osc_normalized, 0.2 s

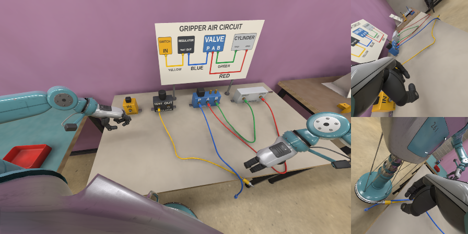R 365 -194 966, 1 2 -100, -59 80 1, 20, tips 16 29 124, 21 62 125, 4 65 125. L 330 371 979, -1 0 -100, -73 68 0, 9, tips 18 -30 106, 18 -65 107, 7 -43 74. Base. Head 21 49. Camera 126 28 1406, 62 24 -75, 36 -93 0

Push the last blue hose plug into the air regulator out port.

[0.017, 0.186, 0.015, -0.017, 0.007, 0.330, 0.84, 0.006, 0.080, -0.020, -0.005, -0.057, -0.014, 0.000, -0.031, -0.008, 0.000, 0.000, 0.000, 0.000, 0.000, 0.000, 0.80, 0.000, 0.000, 0.000, 0.000, 0.000, 0.000, 0.000, 0.000, 0.000, 0.000, 0.000, 0.000, 0.000, 0.000]
